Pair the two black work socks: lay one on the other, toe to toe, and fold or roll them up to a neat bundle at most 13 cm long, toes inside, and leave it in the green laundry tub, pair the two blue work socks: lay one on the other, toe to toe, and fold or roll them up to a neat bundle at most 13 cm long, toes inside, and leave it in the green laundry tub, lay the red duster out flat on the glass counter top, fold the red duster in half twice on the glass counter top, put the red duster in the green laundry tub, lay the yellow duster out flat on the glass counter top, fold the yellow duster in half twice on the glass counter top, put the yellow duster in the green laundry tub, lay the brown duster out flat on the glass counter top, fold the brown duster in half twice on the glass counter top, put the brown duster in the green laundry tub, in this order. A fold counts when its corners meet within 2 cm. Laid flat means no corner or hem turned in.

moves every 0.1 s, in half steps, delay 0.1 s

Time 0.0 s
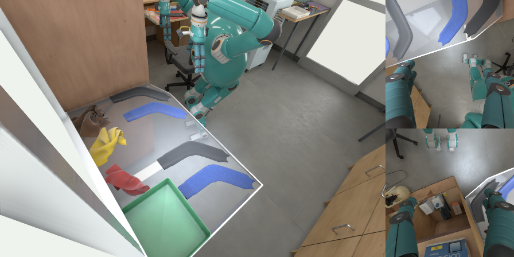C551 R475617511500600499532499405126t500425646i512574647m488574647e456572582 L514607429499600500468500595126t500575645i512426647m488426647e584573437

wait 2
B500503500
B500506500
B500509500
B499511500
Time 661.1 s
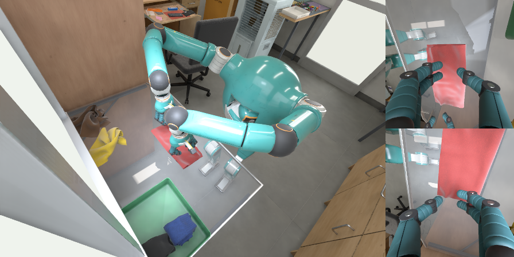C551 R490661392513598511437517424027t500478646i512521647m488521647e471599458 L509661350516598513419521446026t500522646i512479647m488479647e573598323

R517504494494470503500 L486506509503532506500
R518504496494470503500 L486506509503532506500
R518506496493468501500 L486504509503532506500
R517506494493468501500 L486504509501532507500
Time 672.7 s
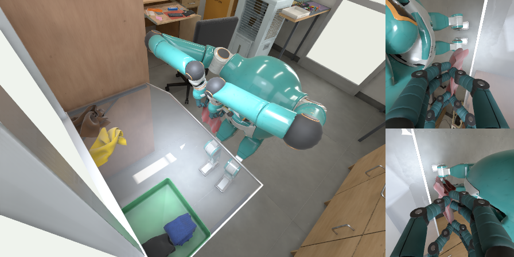C551 R535654411537591521572458556000t500494646i512506646m488506647e469608458 L548654396527590533428542444000t500506645i512494647m488496647e581585322

R472528480 L476530476
R465522473 L469522469
R457518469e500508492 L463518466
R455514466e500508489 L460516463
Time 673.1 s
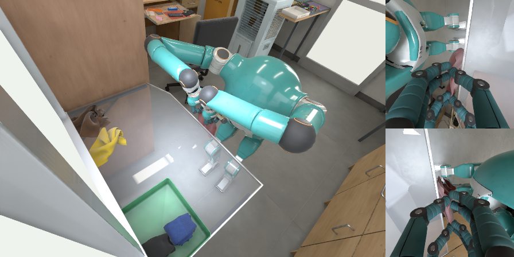C551 R529659407537591521571458556000t500494646i512506646m488506647e469612457 L542659391527590533428542444000t500506645i512494647m488496647e579589322

R455514466e500506489 L460516463
R457516466 L460516463
R457518466 L462518465
R456518468 L462518465
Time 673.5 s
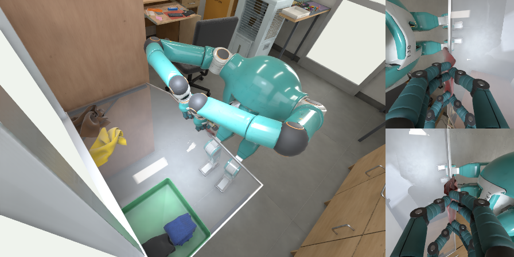C551 R520662399537590521571458556000t500494646i512506646m488506647e468613455 L533662383528590533428542444000t500506645i512494647m488496647e577593322

R455518466 L460518463
R457520466 L460520463
R457522466 L462522465
R456522468 L462522465499500501500
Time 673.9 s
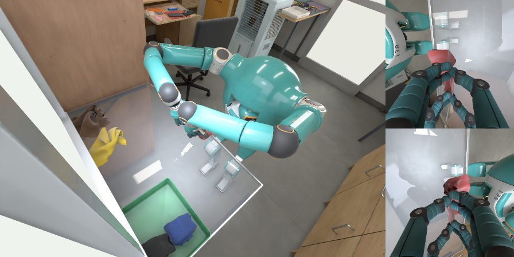C551 R511666392537590521571458556000t500494646i512506646m488506647e468617451 L524666376528590533428542444000t500506645i512494647m488496647e574598322

R456522468 L462524465
R459522468499500504500e503504477 L462522465
R460520469 L465520468
R463516472 L467516470499500501500
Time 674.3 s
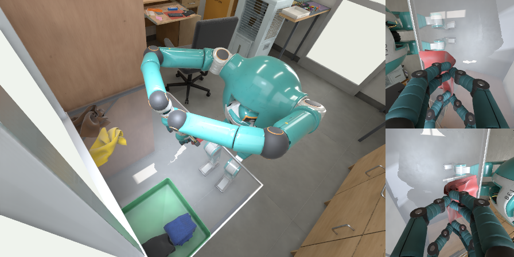C551 R503670385536591521572459556000t500494646i512506646m488506647e469619446 L516670369527591532428541444000t500506645i512494647m488496647e570603325

R467512476500502503500 L470514473
R472510477 L473510476
R473510479 L476510479497502500500
R473508479 L476510479
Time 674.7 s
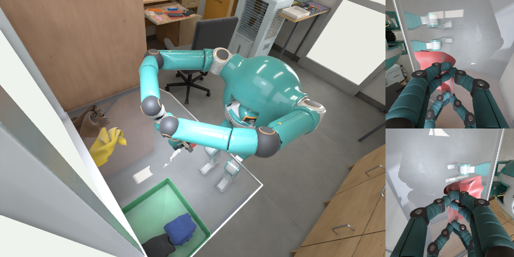C551 R497673380536591521572459556000t500494646i512506646m488506647e470621442 L510673364526591532428541444000t500506645i512494647m488496647e566607328

R472508480 L476510479499500501500
R474508480497502503500 L476508479
R474508480 L477508477
R474508480500500503500 L476508479499500501500
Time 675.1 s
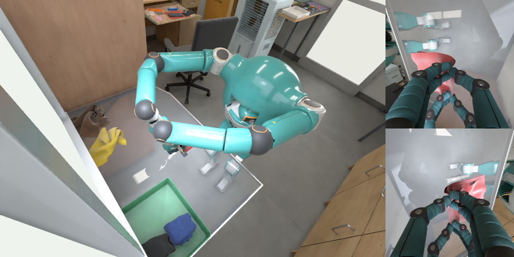C551 R491674375535592519573460556000t500494646i512506646m488506647e470622439 L504674359526591531427540444000t500506645i512494647m488496647e563611331

R476508482 L477508480
R486504489 L487506487
R494502497
L500500497
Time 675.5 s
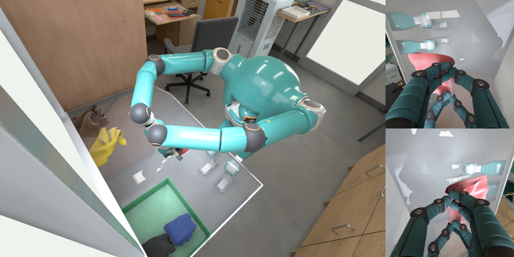C551 R487675372534592520573461556000t500494646i512506646m488506647e471623435 L501676356526592531427539444000t500506645i512494647m488496647e560614336

hold
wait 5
R496498499 L499498496
R494496497t500516491i500490495m500487493 L496496496t500485491i500511494m500511494
Rt500499497i500503499m500503497 L496496496t500501497i500497498m500496498
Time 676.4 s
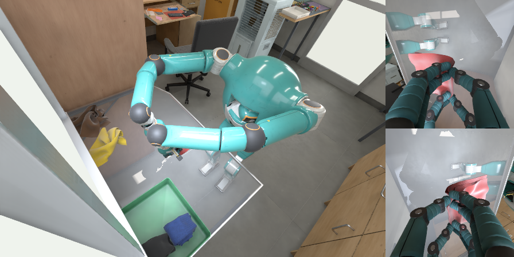C551 R487675372534592520573461556000t500494646i512506646m488506647e471623435 L501675356526592531427539444000t500506645i512494647m488495647e560614336

Rt500486500i500514501m500514500 Lt500515500i500486500m500484500
Rt500483500i500516501m500516500 Lt500517501i500484501m500482501
Rt500485501m500514501 Lt500515502i500487501
Rt500494500i500506500m500506500 Lt500506500i500494500m500494500
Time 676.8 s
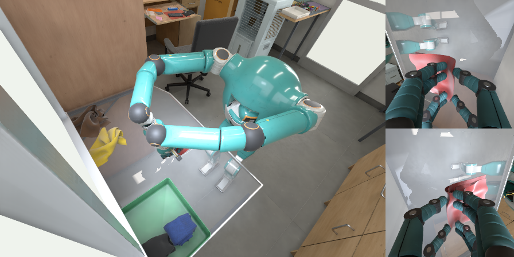C551 R487675372534592520573461556017t500483645i512517646m488516646e472623434 L500675355526592531427539444017t500518645i512484647m488484646e560614337

Ri500501500 Lt500501500
R497494497 L499494499
R490482496e501484496 L494484494
R484474501497502503500 L493476493497500503500
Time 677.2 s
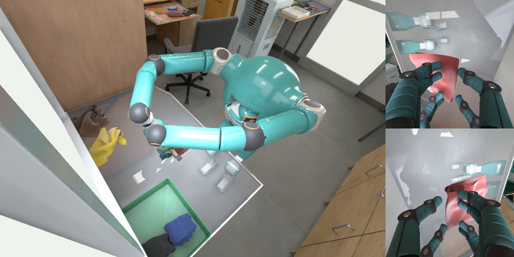C551 R486674372534592520573461556028t500477645i512522646m488522647e472623434 L500675355526592531427539444029t500523645i512478647m488478646e560614337

R480470514497508508500 L497474494493502507500
R479468524497510511500 L500474497489502509500
R477466526497510511500 L501476499489500509500
R479468524497510511500 L501476499490502510500
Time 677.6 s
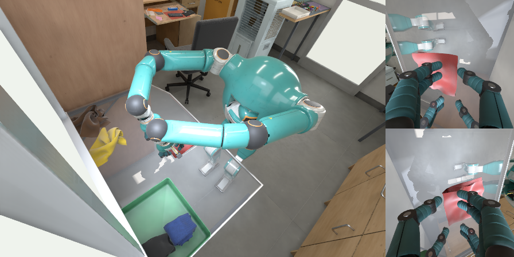C551 R482668374530594517577465553028t500477645i512522646m488522647e471618438 L499669354522594526425534442028t500523645i512478647m488478646e561609336

R479468524499510510500 L501476496490502510500e514460489
R483476517499508507500 L501482499492500509500e510468493
L500492500
R499500501
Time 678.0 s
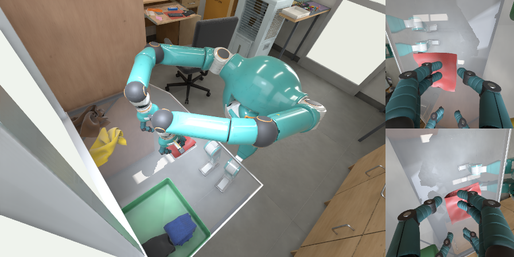C551 R478662379525596513583472548028t500477645i512522646m488522647e470613445 L499664354516597519423524441028t500523645i512478647m488478646e564602333

hold
hold
R487490499497502506500 L494504509497500500500
R467476493490504513500 L485514521492498503500
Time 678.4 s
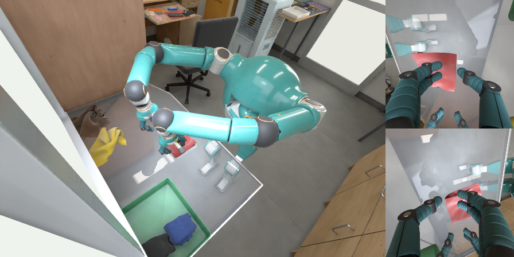C551 R478662379524596513583473548028t500477645i512522646m488522647e470613445 L499665353515597518423523441028t500523645i512478647m488478646e564602334

R453468487487504518500 L476522530487496504500
R450468485486504520500 L473522533487496504500
R452472480486506520500 L476522527492496503500
R455476475487506518500 L485522518494498503500
